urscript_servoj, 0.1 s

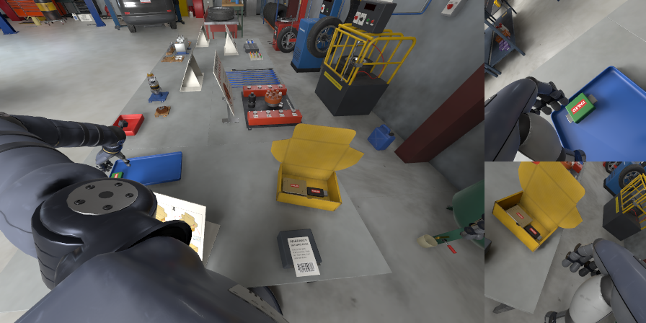R joints 75 85 -54 132 95 -70 13, 405 -272 1184, 0 0 -100, 82 58 0, 67, tips 15 6 124, 21 88 126, 4 88 125, -13 89 122, -28 90 109. L joints 58 101 -104 76 66 -57 125, 172 800 915, 6 4 -100, 63 -78 1, 68, tips 15 -6 125, 21 -88 125, 4 -88 125, -13 -89 122, -27 -90 109. Torso joints 790. Base. Head 36 49. Camera 113 45 1498, 53 38 -75, 58 -81 0
servoj([1.3032, 1.4844, -0.9464, 2.3004, 1.6517, -1.2219, 0.2321]) # right
rq_move(77) # right
set_thumb([0.015, 0.006, 0.124]) # right
set_index([0.021, 0.088, 0.126]) # right
set_middle([0.004, 0.088, 0.125]) # right
set_ring([-0.013, 0.089, 0.122]) # right
set_little([-0.028, 0.090, 0.109]) # right
servoj([1.0097, 1.7666, -1.8139, 1.3272, 1.1494, -1.0014, 2.1736]) # left
rq_move(75) # left
set_thumb([0.015, -0.006, 0.125]) # left
set_index([0.021, -0.088, 0.125]) # left
set_middle([0.004, -0.088, 0.125]) # left
set_ring([-0.013, -0.089, 0.122]) # left
set_little([-0.027, -0.090, 0.109]) # left
set_torso([0.790])
set_base([0.000, 0.000, 0.0000])
set_head([0.6209, 0.8557])

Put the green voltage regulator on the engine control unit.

servoj([1.3033, 1.4834, -0.9467, 2.3000, 1.6511, -1.2226, 0.2324]) # right
set_little([-0.028, 0.091, 0.109]) # right
servoj([0.9930, 1.6906, -1.8603, 1.0761, 1.3238, -0.9703, 2.0950]) # left
rq_move(74) # left
set_thumb([0.015, -0.005, 0.125]) # left
set_index([0.021, -0.089, 0.125]) # left
set_little([-0.027, -0.091, 0.109]) # left
set_base([0.000, 0.000, -0.0004])
set_head([0.6187, 0.8557])
